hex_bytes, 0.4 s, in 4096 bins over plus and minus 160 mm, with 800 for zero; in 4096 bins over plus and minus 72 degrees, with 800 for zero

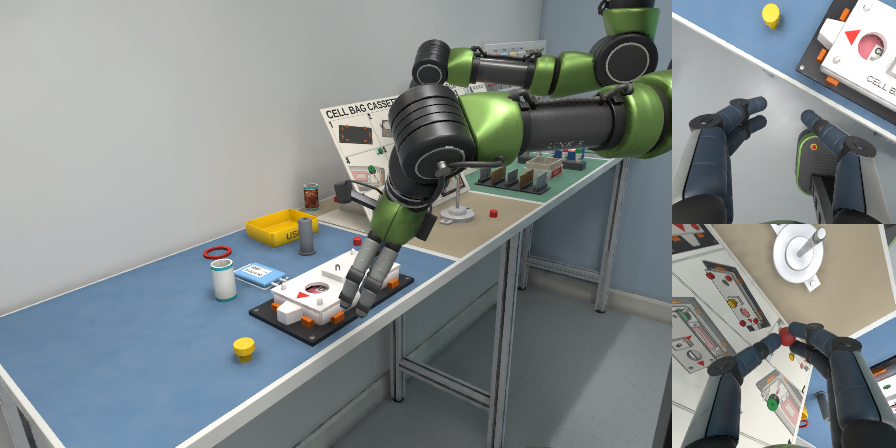R 174 274 1107, 1 100 -5, 29 -5 -96, 7, tips 0 -11 144, 12 13 146, -12 13 146. L 19 301 560, -41 91 2, 31 12 94, 37, tips 0 28 146, 12 -27 146, -12 -27 146. Base. Camera 1248, -2 34 94, 100 5 0

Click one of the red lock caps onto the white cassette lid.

488B0C89C7EE8007D2FFF800800800800800800800800800800800800800800800B3D800800800800800800800800800800800800
